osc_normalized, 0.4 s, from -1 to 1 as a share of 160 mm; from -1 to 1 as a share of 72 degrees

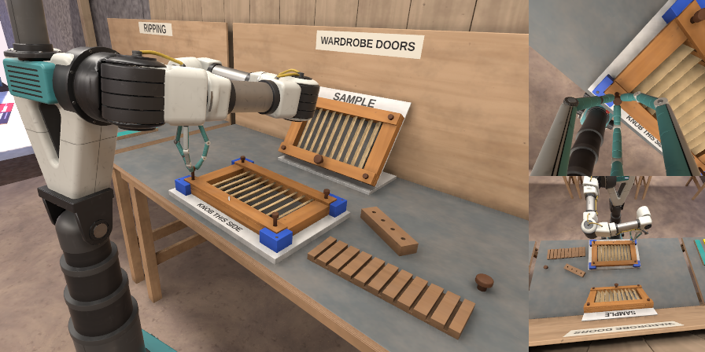R 403 41 103, -1 0 -100, 0 -100 0, 13, tips 0 -12 200, 12 8 200, -11 7 200. Base. Camera -345 -696 549, 77 48 -42, 53 -85 0

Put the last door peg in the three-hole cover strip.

[0.003, 0.001, -0.056, 0.000, 0.000, 0.000, 1.00, 0.000, 0.000, 0.000, 0.000, 0.000, 0.000, 0.000, 0.000, 0.000, 0.000, 0.000, 0.000]
